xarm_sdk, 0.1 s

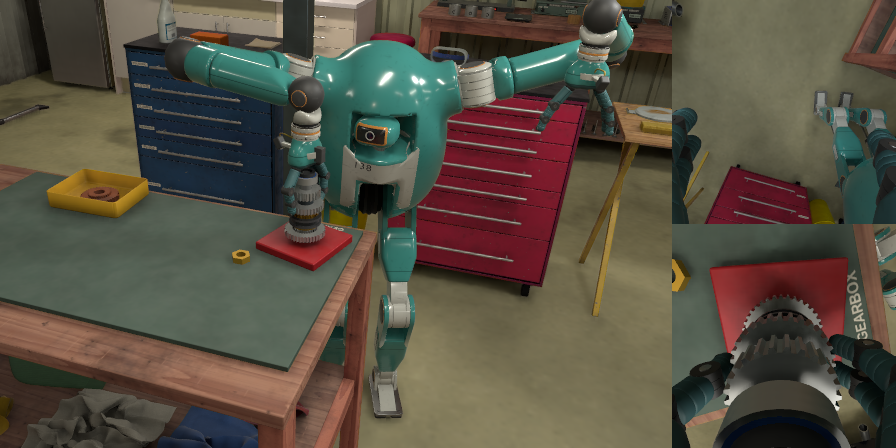R 431 -186 122, 0 1 -100, -83 56 0, 70, tips 0 -46 145, 12 41 146, -12 41 146. L 327 404 278, -1 0 -100, 0 -100 0, 126, tips 0 75 145, 12 -74 147, -12 -74 147. Base. Camera 1592 -148 698, -88 2 -48, 1 100 4
right.set_servo_cartesian([431.3, -185.7, 121.8, 179.8, 0.3, -124.2])
right.set_gripper_position(473)
right.move_thumb(0.0, -46.0, 145.1)
right.move_index(11.5, 41.4, 146.4)
right.move_middle(-11.5, 41.1, 146.4)
left.set_servo_cartesian([327.5, 404.2, 278.1, -180.0, 0.4, 0.0])
left.set_gripper_position(850)
left.move_thumb(0.0, 75.1, 145.4)
left.move_index(11.5, -74.0, 146.6)
left.move_middle(-11.5, -74.0, 146.6)
base.move(0.0, 0.0, 0.0)

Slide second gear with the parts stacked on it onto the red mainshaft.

right.set_servo_cartesian([415.8, -208.6, 131.8, 179.8, 0.3, -124.2])
right.set_gripper_position(532)
right.move_thumb(0.0, -49.3, 145.0)
right.move_index(11.5, 46.6, 146.4)
right.move_middle(-11.5, 47.0, 146.4)
left.set_servo_cartesian([327.0, 403.9, 278.8, -180.0, 0.4, 0.0])
